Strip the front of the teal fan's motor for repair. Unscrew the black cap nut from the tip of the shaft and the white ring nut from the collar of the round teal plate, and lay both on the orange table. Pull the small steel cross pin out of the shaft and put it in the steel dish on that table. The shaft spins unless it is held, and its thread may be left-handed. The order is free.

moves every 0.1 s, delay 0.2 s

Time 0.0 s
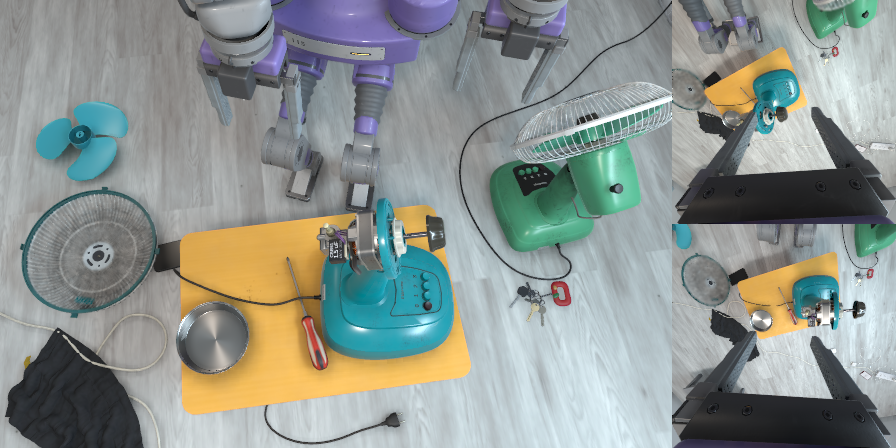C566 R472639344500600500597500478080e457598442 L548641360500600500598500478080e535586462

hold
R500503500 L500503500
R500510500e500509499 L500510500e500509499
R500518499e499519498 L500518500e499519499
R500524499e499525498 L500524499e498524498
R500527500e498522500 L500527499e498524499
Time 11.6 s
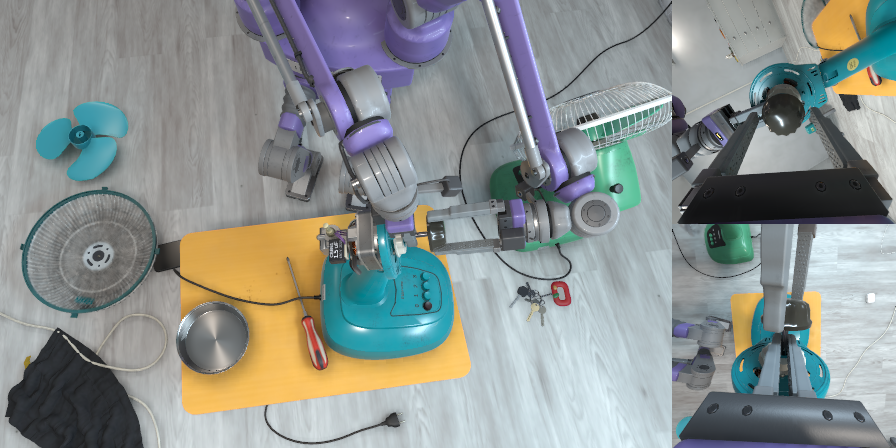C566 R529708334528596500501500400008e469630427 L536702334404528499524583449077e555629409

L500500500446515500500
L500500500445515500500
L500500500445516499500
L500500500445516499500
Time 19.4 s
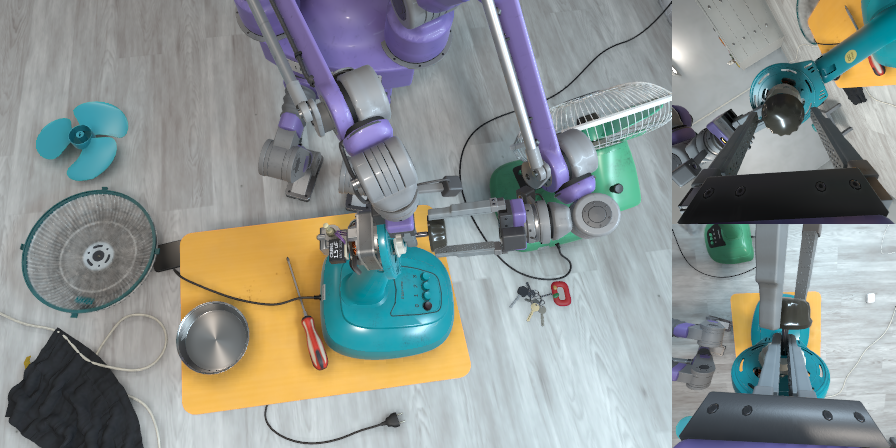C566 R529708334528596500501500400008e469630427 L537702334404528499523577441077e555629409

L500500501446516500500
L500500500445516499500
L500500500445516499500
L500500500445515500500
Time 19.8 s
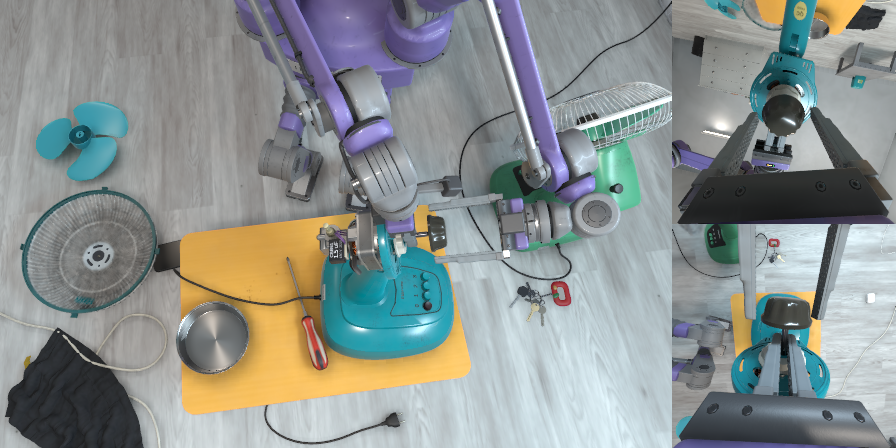C566 R529708334528596500501500400008e469630427 L537702334404528499504509400077e555629409

L500500500446515500500
L500500500446516500500
L500499500449515499500
L500499500467509500500
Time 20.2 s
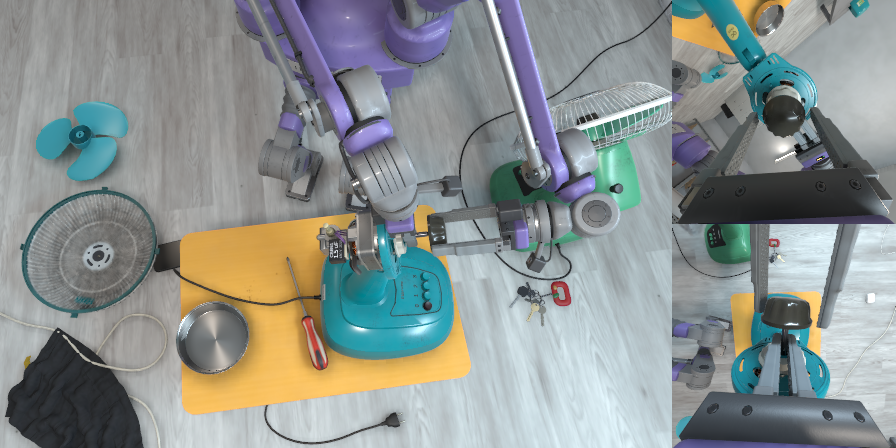C566 R529708334528596500501500400008e469630427 L537702334404527499482435426077e555630409

hold
hold
L500500500500500500460
L500500500500500500460
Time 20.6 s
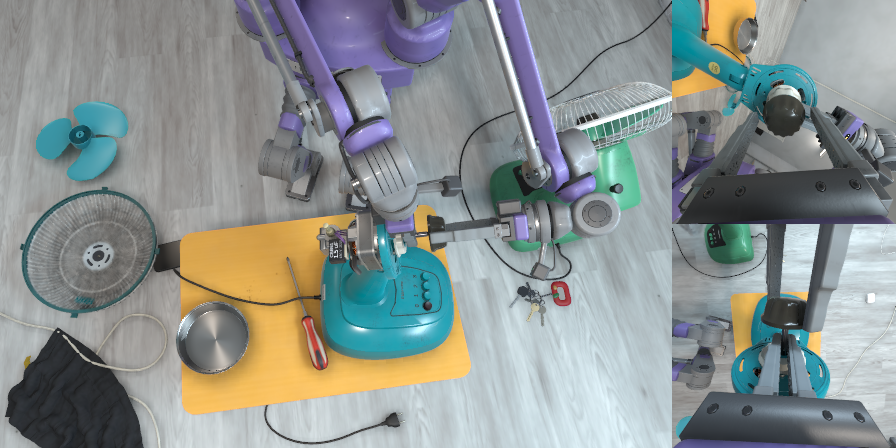C566 R529708334528596500501500400008e469630427 L537702334404527499477417449077e555629409

L500500500500500500460
L499500501500500500460
L499500501500500500490
L500500501500500500490
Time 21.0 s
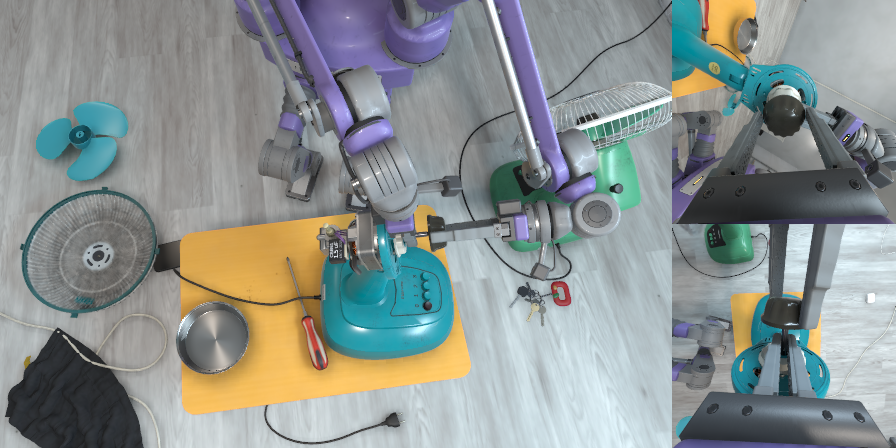C566 R529708334528596500501500400008e469630427 L537702334404527499477417449064e555629409

L500500500500500500490
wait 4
L500500500522494500500
L500500500545487500500
L500500500554485500500
L500500500554485500500
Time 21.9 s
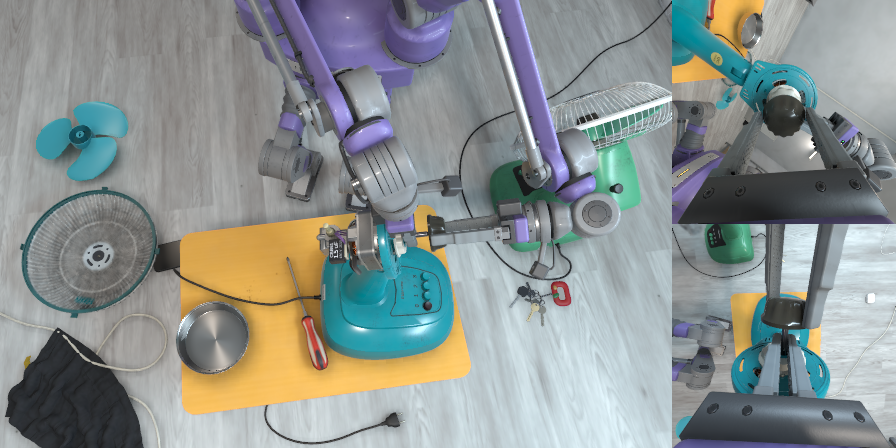C566 R529708334528596500501500400008e469630427 L537702334404527499483437424064e555629409

L499500500555485500500
L499499500555484500500
L499499499555485500500
L499499499554485501500
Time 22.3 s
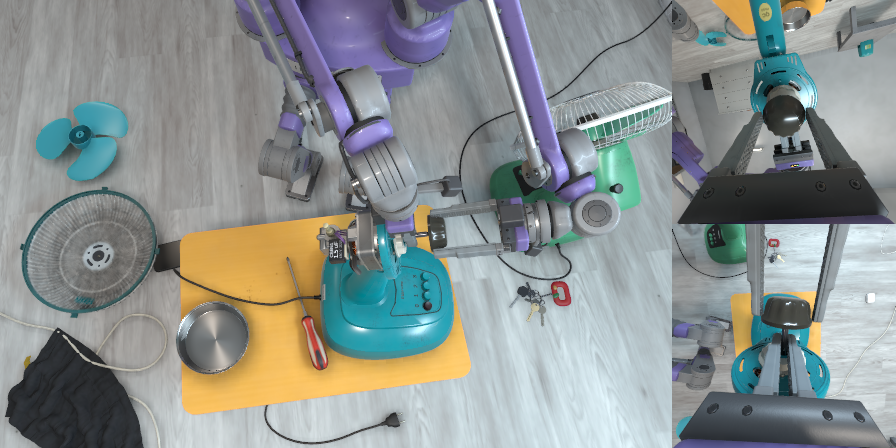C566 R529708334528596500501500400008e469630427 L537702334404528499505512401064e555629409

L500499499554484501500
L500500499555484501500
L500500499555484501500
L500500498555484500500
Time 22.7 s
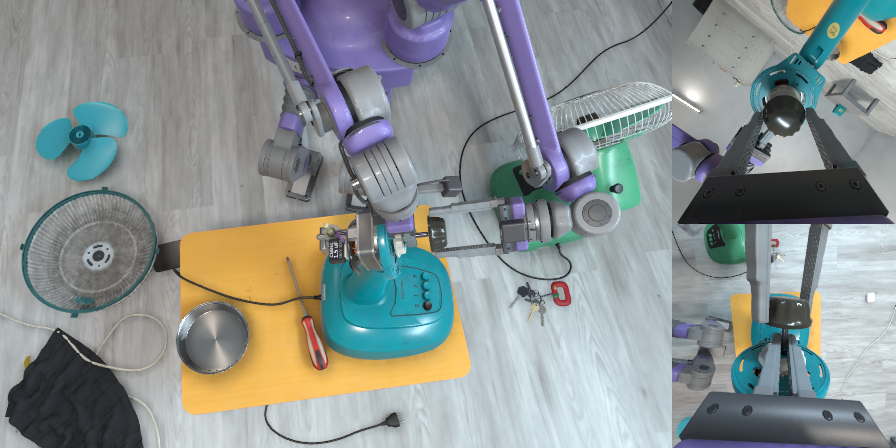C566 R529708334528596500501500400008e469630427 L537702334404528499523579443064e555629409

L500500498554484501500
L500501498554484501500
L500501498555484501500
L500501498555483501500
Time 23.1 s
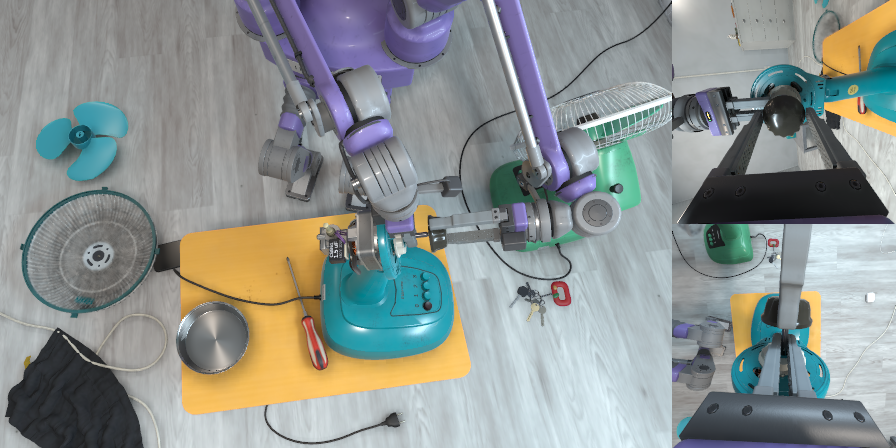C566 R529708334528596500501500400008e469630427 L537702334404528500527594522064e555629409

L500502498554483500500
L500502498554483500500
L500502498554483500500
L500502499554483500500
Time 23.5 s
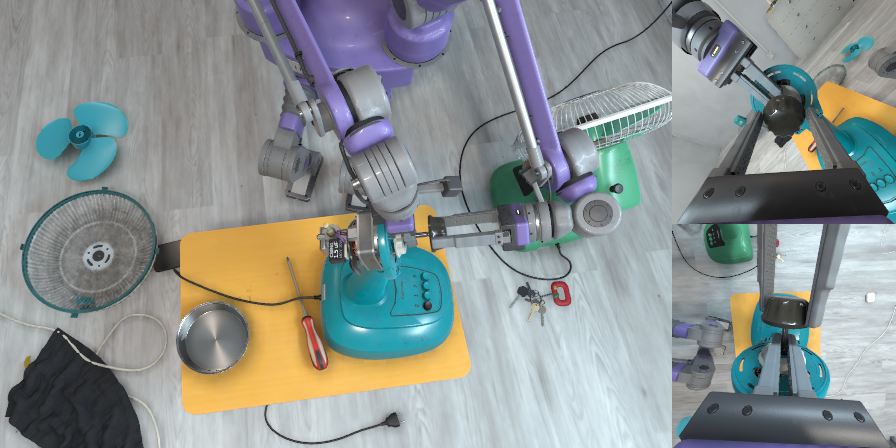C566 R529708334528596500501500400008e469630427 L537702334404527500513547587064e555629409

L500503499555483500500
L500503499555484500500
L500503499554484500500
L500503499554484499500
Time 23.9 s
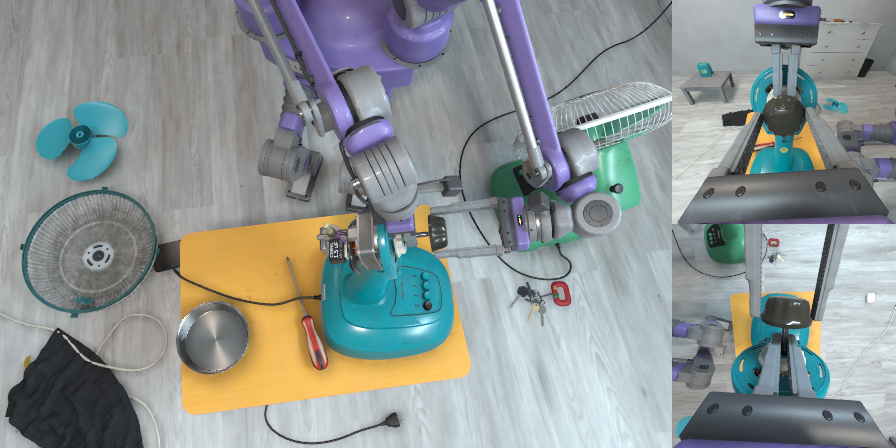C566 R529708334528596500501500400008e469630427 L537701334404527499491469595064e555630409

L500503500555485499500
L500502500555485499500
L500502500555485500500
L500502500551486500500
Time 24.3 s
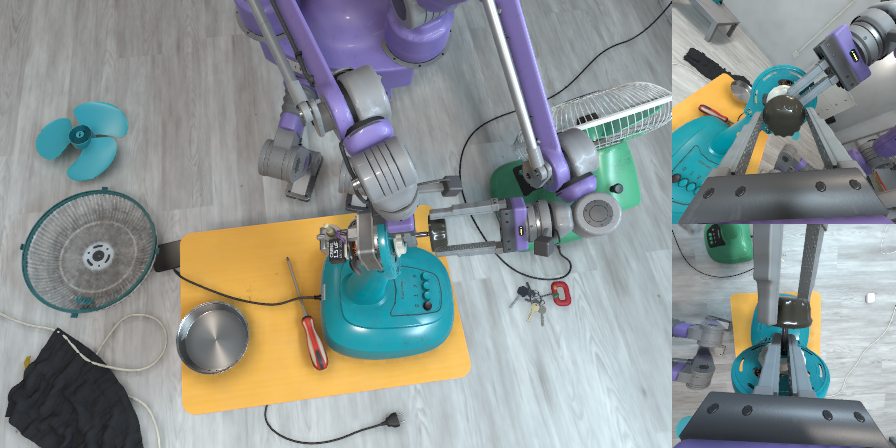C566 R529708334528596500501500400008e469630427 L537702334404527499475412539064e555629409

L500502501533491500500
L500501501512497500513
hold
L500501500500500500500
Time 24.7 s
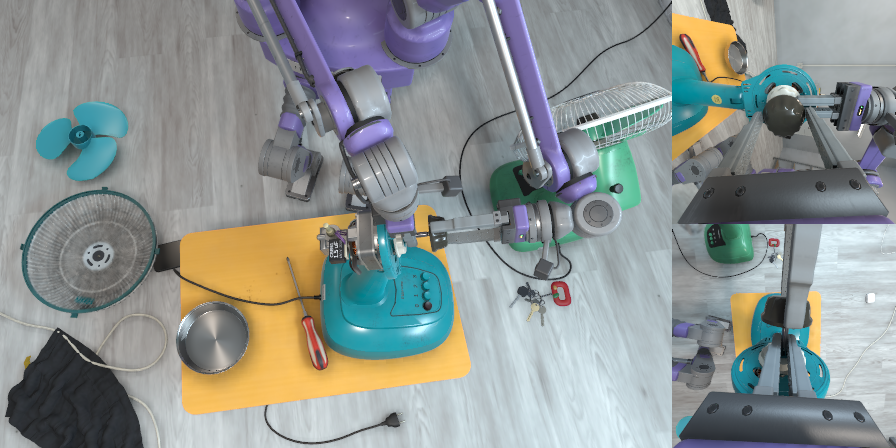C566 R529708334528596500501500400008e469630427 L537702334404527499473404489068e555629409

hold
hold
hold
L499500500477507499500
L499500500455513499500
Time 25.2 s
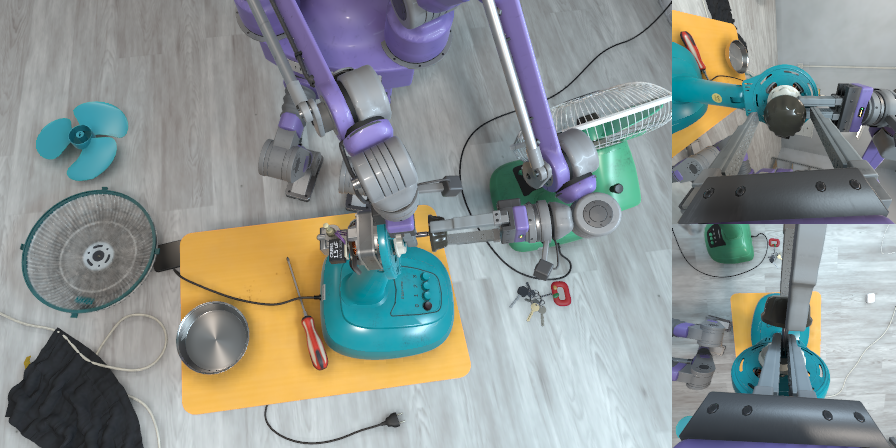C566 R529708334528596500501500400008e469630427 L537702334404527499473404489077e555630409

L500499501446515500500
L501499501446516500500
L500500500446516499500
L499500500445516500500
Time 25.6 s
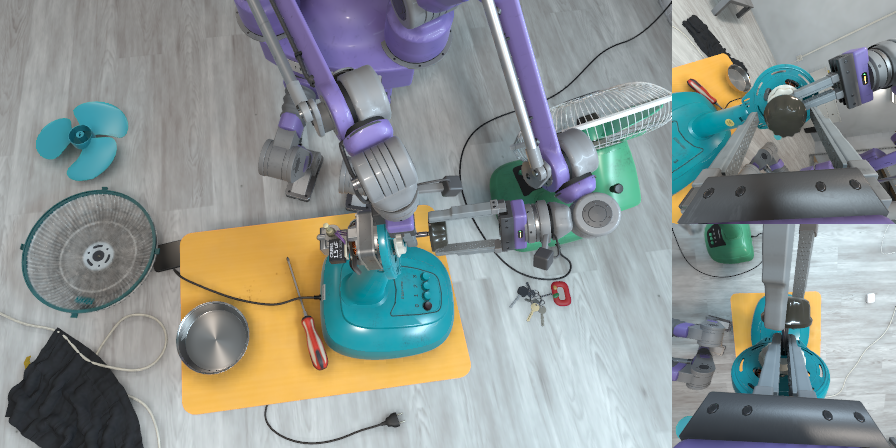C566 R529708334528596500501500400008e469630427 L537702334404527499476417551077e555629409

L500500500445516500500
L500500500446515500500
L500500500446515500500
L500500501445516499500
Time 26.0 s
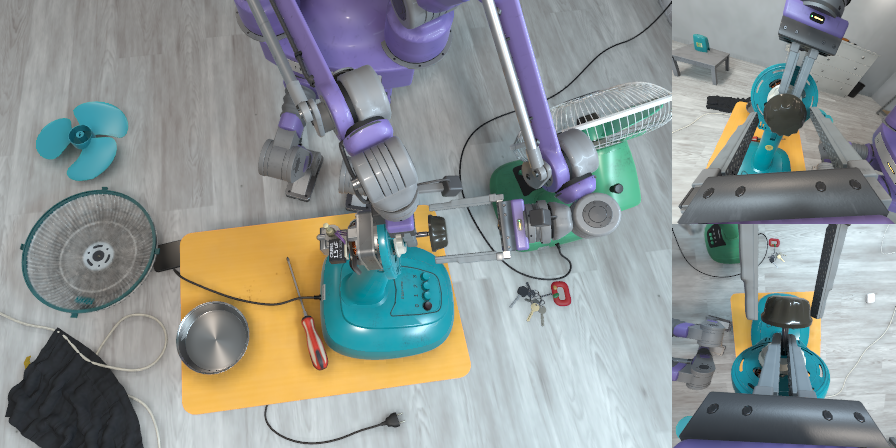C566 R529708334528596500501500400008e469630427 L537702334404528499494481598077e555630409

L500500500445516499500
L500500500445516500500
L500500500446516500500
L500500500446515500500
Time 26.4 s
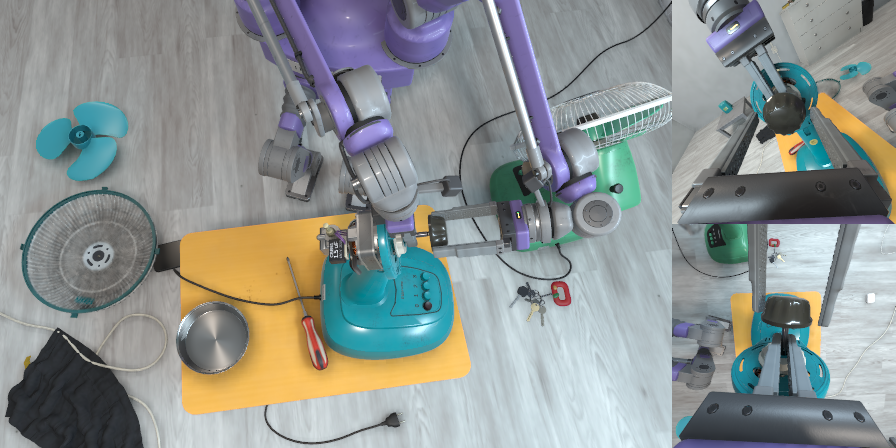C566 R529708334528596500501500400008e469630427 L537702334404528499516558580077e555630409

L500500500445515499500
L500500501445516499500
L500499501446516499500
L500500500446516500500
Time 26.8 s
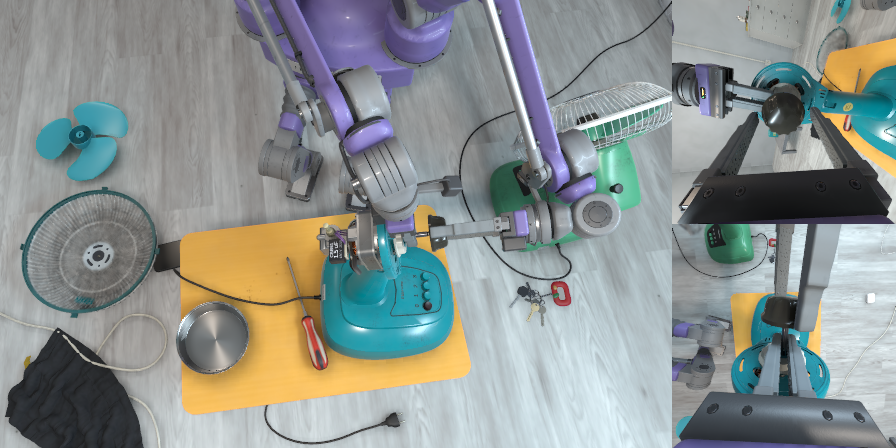C566 R529708334528596500501500400008e469630427 L537702334404528499527596510077e555629409

L500500500445516500500
L500500500445516500500
L500500500445515500500
L500500500446515499500
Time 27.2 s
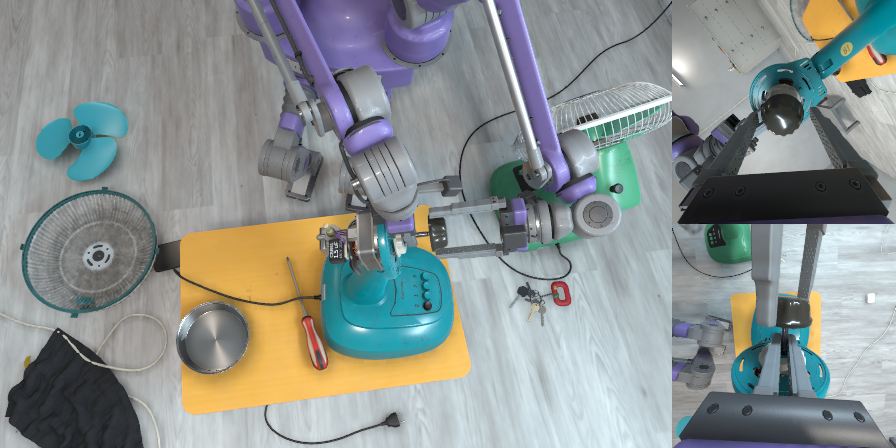C566 R529708334528596500501500400008e469630427 L537702334404527499521571432077e555630408

L500500500446515499500
L500499500445516500500
L500500500445516500500
L500500500445515499500
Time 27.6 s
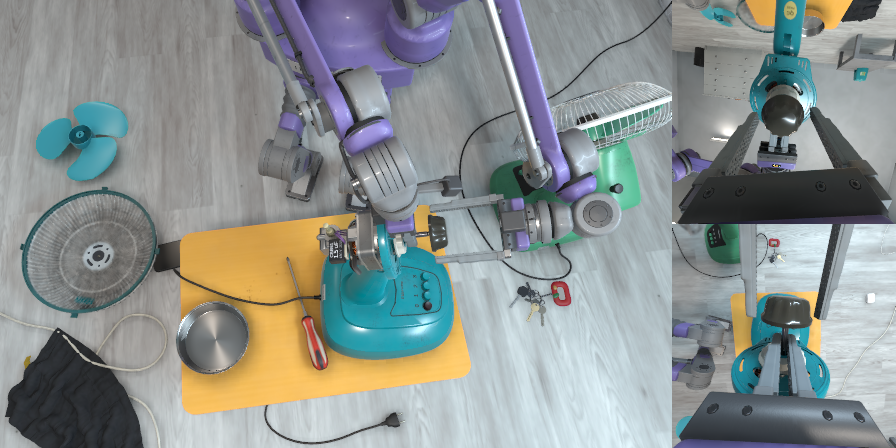C566 R529708334528596500501500400008e469630427 L537702334404528499501499400077e555630409

L499500501445515499500
L500500501449515500500
L500500500468510500500
hold
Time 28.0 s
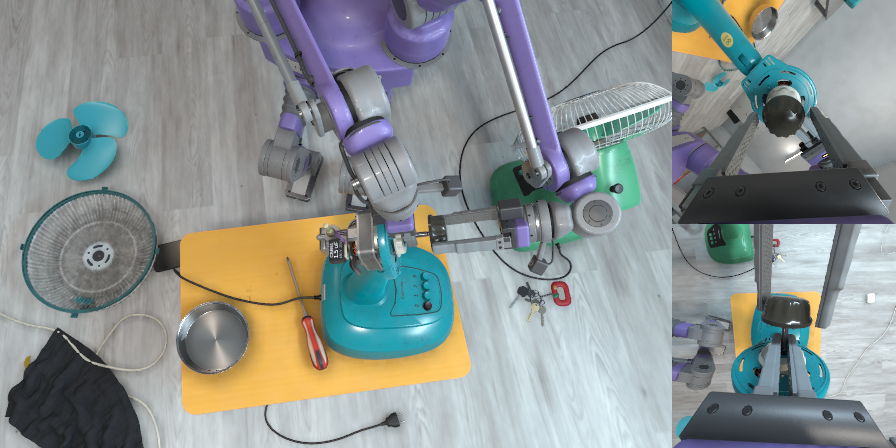C566 R529708334528596500501500400008e469630427 L537702334404528499480428433077e555629409

L500500500498500500500
L500500500500500500460
L500500500500500500460
L500500500500500500460
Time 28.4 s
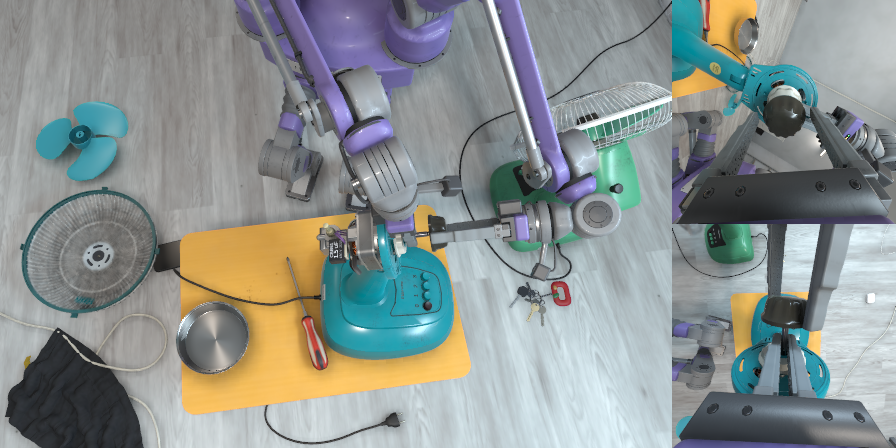C566 R529708334528596500501500400008e469630427 L537702334404528499477417450077e555630409

hold
L500500501501500500460
L500500501500500500490
L500500501500500500490
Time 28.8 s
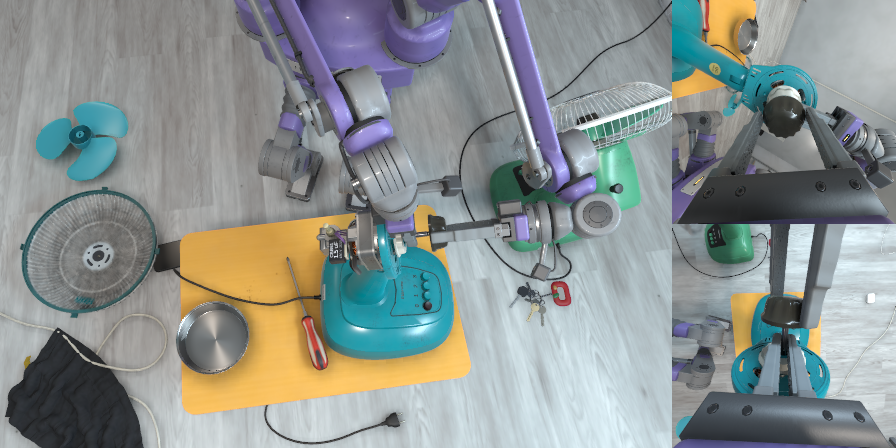C566 R529708334528596500501500400008e469630427 L537702334404527499477417449063e555630408

L500500501500500500490
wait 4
L500500501522494500500
L500500501545487500500
L500500500554485500500
